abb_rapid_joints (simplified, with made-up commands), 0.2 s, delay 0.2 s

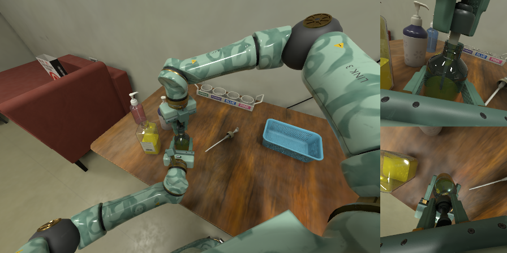R joints 114 25 -114 97 -103 84 -146, 503 -110 162, -1 -1 -100, 16 -99 0, 29. L joints 49 7 -90 88 -27 -69 -68, 512 -118 72, 90 -42 -13, -43 -90 -1, 62. Torso joints 272. Base. Head -20 48. Camera 168 -27 555, 63 -23 -74, -34 -94 0
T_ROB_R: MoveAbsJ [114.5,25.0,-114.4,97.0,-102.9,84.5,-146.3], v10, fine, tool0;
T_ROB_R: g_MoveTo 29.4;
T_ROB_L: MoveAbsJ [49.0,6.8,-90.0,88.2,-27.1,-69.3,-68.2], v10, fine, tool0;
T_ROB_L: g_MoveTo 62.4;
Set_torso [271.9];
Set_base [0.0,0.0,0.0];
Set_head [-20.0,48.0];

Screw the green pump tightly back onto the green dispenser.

T_ROB_R: MoveAbsJ [113.9,24.8,-114.5,96.0,-102.8,84.1,-146.8], v20, fine, tool0;
T_ROB_R: g_MoveTo 24.2;
T_ROB_L: MoveAbsJ [49.1,6.7,-90.0,88.2,-26.6,-69.4,-68.9], v10, fine, tool0;
T_ROB_L: g_MoveTo 57.0;
Set_head [-19.9,47.9];
